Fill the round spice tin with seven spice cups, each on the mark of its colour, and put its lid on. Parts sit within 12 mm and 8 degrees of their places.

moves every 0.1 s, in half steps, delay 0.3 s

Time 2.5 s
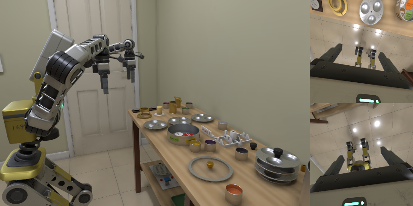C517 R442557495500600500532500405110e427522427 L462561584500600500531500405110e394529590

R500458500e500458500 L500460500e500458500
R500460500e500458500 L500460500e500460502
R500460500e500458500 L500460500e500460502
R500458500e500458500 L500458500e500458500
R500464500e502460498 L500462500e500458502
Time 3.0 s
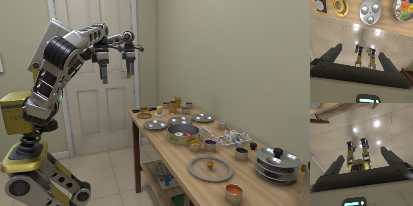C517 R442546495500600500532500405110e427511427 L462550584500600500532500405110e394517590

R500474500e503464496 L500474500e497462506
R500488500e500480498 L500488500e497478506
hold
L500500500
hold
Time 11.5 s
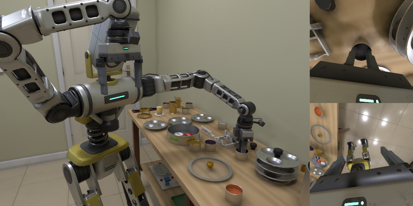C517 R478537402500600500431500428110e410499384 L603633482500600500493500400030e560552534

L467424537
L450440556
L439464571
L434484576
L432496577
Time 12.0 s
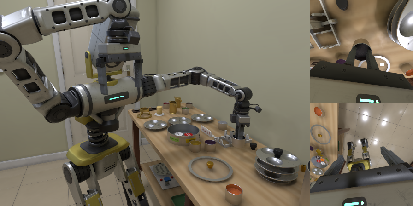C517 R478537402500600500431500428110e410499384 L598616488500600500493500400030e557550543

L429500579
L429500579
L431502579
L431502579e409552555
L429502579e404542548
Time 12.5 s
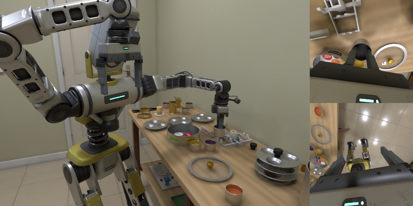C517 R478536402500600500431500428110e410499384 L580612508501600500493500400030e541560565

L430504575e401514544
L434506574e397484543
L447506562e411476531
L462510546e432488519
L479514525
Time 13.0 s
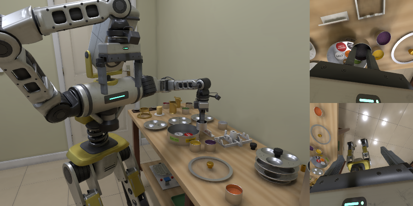C517 R478536402500600500431500428110e410499384 L562613529500600500493500400030e516570580

L492516509
L500514500
L502510498
hold
hold
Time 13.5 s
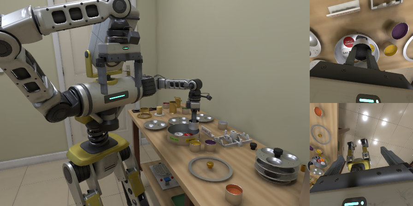C517 R478536402500600500431500428110e410499384 L555616537500600500493500400030e501567584

L500500500
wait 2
L498504500
L498512500
L500524500
L502534500
L502544500e500504500
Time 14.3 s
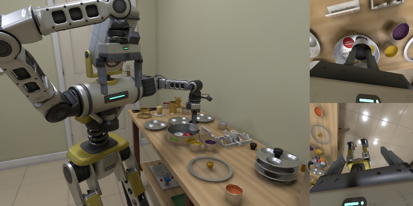C517 R478536402500600500431500428110e410499384 L555617537500600500493500400030e501567584

L502550500e502508498
L502544498
L502532498
L500518500
L500510500
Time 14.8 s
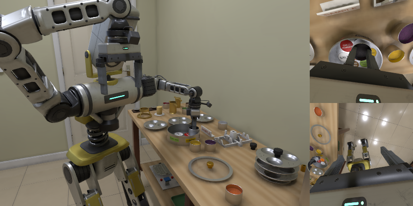C517 R478537402500600500431500428110e410499384 L555627537500600500493500400030e501567584

hold
hold
hold
L500502500500500500490
L500498500500500500490
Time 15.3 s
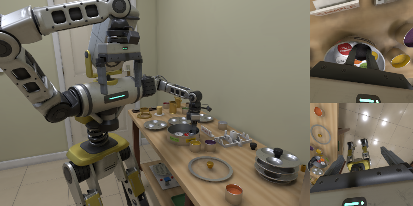C517 R477536402500600500431500428110e410499384 L555632537500600500493500400030e502567584

L500492500500500500490
L500480498500500500496
L500460490e504502499
L503446474e519504495
L506454440
L512472411
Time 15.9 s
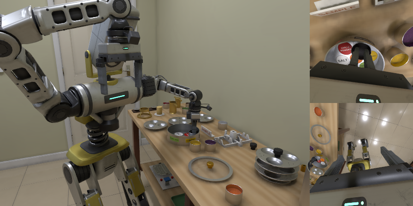C517 R478536402500600500431500428110e410499384 L556630536500600500493500400016e502567584

L512486395
L511494392
L511498392
L513500393
L511502392
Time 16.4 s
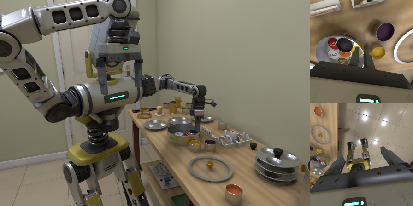C517 R478536402500600500431500428110e410499384 L558621519500600500493500400016e519565580

L511500392
L513500393
L513500391e569470398
L511498390e559472395
L513498393e547476394
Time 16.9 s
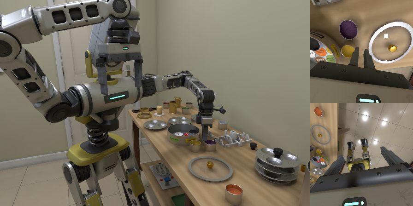C517 R478536402500600500431500428110e410499384 L561621490500600501493501400016e546557560

L511500392e537484393
L513500393e527486391
L511500392
L511500392
L513500393
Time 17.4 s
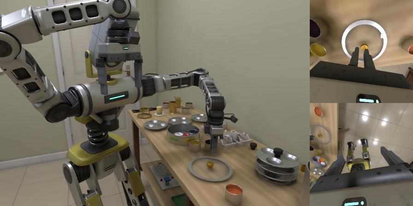C517 R477537402500600500431500428110e410499384 L564621461500600500493500400016e561550532

L513500393
L512504395
L512506398
L508512418
L506516442
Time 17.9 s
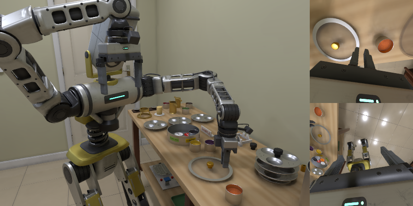C517 R478536402500600500431500428110e410499384 L567621432499600500493500400016e563550502

L505520470
L504518490
L502512500
L502504502
hold
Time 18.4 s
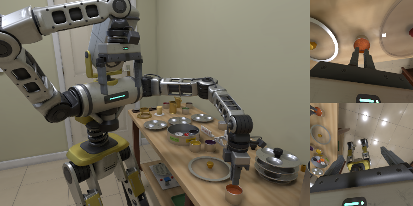C517 R477536402500600500431500428110e410499384 L569624413499600500493500400016e559554483

hold
L502524500
L502546500
L500544500
L500524500500500500518
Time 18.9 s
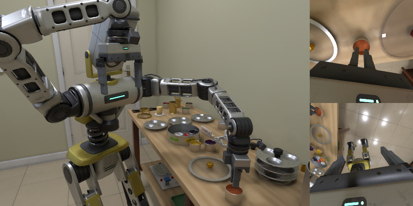C517 R478536402500600500431500428110e410499384 L570626413500600500493500400016e559555483

L500510500
L500504500
hold
hold
hold
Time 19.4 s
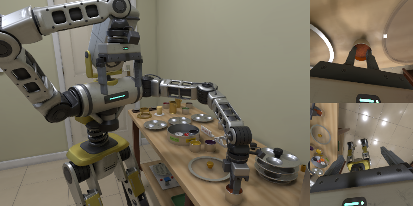C517 R477536402500600500431500428110e410499384 L570634413500600500493500400030e558559482

L500498500
L500482500
L500460500
L502432502498498500500e505458509
L503412509500494500500
L507400519500492500500
L511400532500494500500
L519414552500494500500
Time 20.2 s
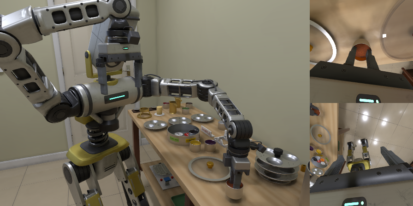C517 R478537402500600500431500428110e410499384 L570626414500600500494500400030e559554483

L524434569502494500500
L530460586502492500500
L534480595500492500500
L535494602500494500500
L535500602500494500500
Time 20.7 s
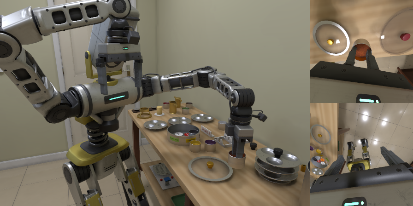C517 R477536402500600500431500428110e410499384 L574602425500600500500500400030e561543496

L535502600500494500500e494502590
L535500600502494500500
L532498593502494500500
L528500582500494500500
L522500561500496500500
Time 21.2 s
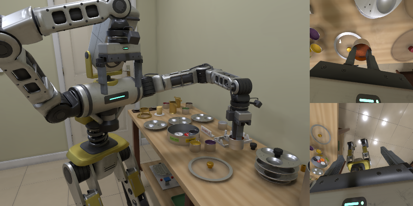C517 R478536402500600500431500428110e410499384 L583600451501600499506499400030e562543521

L514500539
L507500519
hold
hold
hold
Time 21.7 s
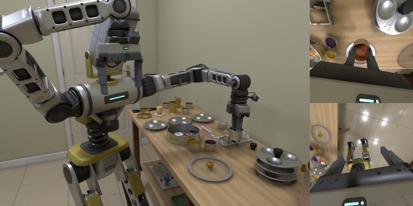C517 R478536402500600500431500428110e410499384 L589600469500600499510499401030e559546536

B500500497
B500500486
B500500470
L499498496 B500500455
R498500498 B500500443
R498500500 B500500434
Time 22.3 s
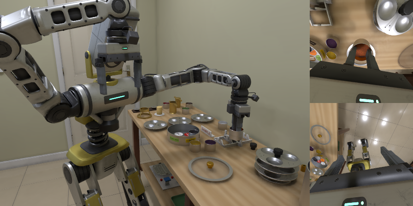C517 R476536402500600500430500429110e409499384 L589600469500600500509500400029e560546535

R498500500 B500500429
B500500428
L500500500 B500500430
B500500436
B500500446
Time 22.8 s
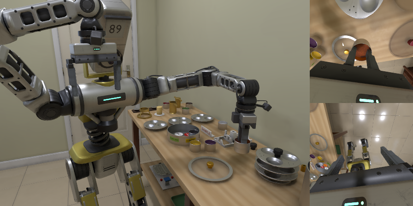C517 R459536396500600500416500446110e389500394 L584600437500600500487500401029e569546508

B500500459
B500500474
R502500500 L502500502 B500500489
B499500498
L502500502 B498500501
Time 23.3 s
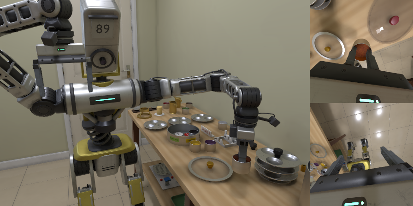C517 R440536395500600500406500465110e371500407 L571600407500600500466500406029e572546480

B496500501
B494500500
B493500500
B492500500
B491500500
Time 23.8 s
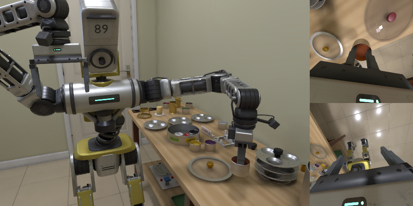C517 R438537395500600500406500467110e370500409 L569600406500600500464500407029e572546479

B490500500
B490500500
B490500500
B490500500
B490500500
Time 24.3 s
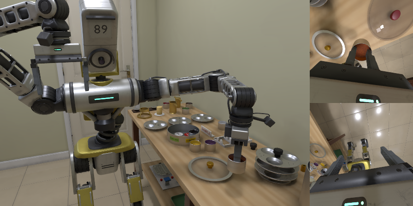C517 R437537400500600500406500467110e368500414 L568600410500600500464500407029e570546483

B491500500
B491500500
B492500500
B494500500
B495500500
